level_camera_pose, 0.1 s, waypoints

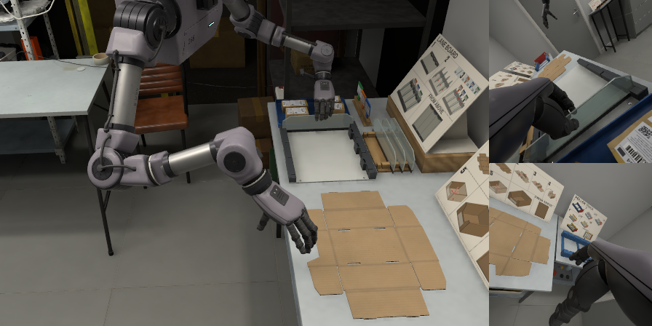R 73 746 755, 0 100 0, 93 0 -38, 96, tips 15 -12 123, 26 105 124, 5 106 125, -16 106 122, -40 102 103. L 265 949 1598, -1 99 -13, 5 13 99, 8, tips 16 -37 124, 22 -61 125, 5 -59 125, -12 -57 122, -30 -56 109. Base. Camera 1016, -1 59 81, 100 2 0
R518686439500600500593500462096t500500500i500500500m500500500r500500500l500500500 L566737650499599487505513599008t500500500i500500500m500500500r500500500l500500500 B500500500

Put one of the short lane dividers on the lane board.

R518687439 L567731649499599487506514599013t500505501m500498500r499494500l499494500
